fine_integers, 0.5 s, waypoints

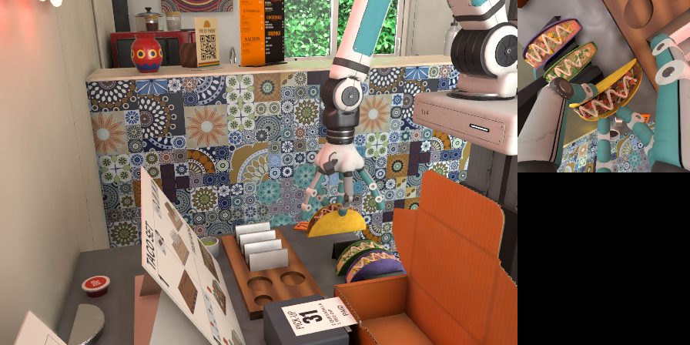R 425 25 972, 0 0 -100, -1 -100 0, 36, tips 0 -27 147, 89 -29 145, 15 21 146, -15 21 147, -93 -30 144. Base. Camera 819 860 1360, -23 -92 -32, -97 25 -2
42489,2516,97197,-31393,135,-31,3610,0,-2714,14663,8942,-2915,14501,1490,2076,14649,-1468,2080,14662,-9267,-3034,14376,0,0,0

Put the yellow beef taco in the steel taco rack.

53898,291,97162,-31406,137,-3,2111,0,-1944,14360,8871,-2932,14522,1376,1484,14449,-1361,1476,14461,-8897,-2847,14547,3,0,-1
